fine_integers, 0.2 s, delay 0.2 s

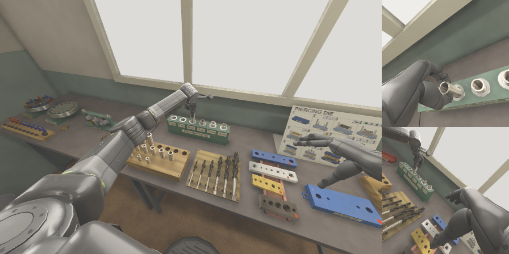R 386 -209 314, 24 29 -93, 81 46 36, 96, tips 15 -12 123, 21 106 124, 4 106 125, -13 107 122, -28 104 102. L 679 256 167, 1 0 -100, -95 -32 -1, 21, tips 15 -29 124, 24 -65 125, 6 -65 125, -10 -43 56, -22 -42 51. Base. Head 21 41. Camera 71 29 626, 70 28 -65, 36 -93 0
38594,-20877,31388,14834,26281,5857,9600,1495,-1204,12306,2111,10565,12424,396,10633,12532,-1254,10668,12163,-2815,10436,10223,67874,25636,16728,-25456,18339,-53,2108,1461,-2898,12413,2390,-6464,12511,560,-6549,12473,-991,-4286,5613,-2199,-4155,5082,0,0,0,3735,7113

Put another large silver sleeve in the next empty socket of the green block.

38664,-20846,31366,14828,26280,5853,9600,1492,-1200,12307,2112,10562,12425,393,10631,12533,-1256,10666,12164,-2816,10434,10224,67822,25704,12429,-25478,18334,-3,644,1816,-5694,11395,2156,-5015,12011,545,-5203,11921,-1001,-4308,5608,-2169,-4154,5073,3,8,5,3752,7110
